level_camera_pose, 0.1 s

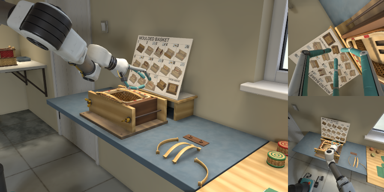R 4 270 1167, 67 48 57, -74 40 54, 38, tips 0 -25 199, 22 13 200, -22 13 200. Base. Camera 483, 0 28 96, 100 0 0
R501567542567548557426540554038t500500500i500500500m500500500 B500500500

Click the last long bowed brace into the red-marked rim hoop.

R502568550558565549431507572038
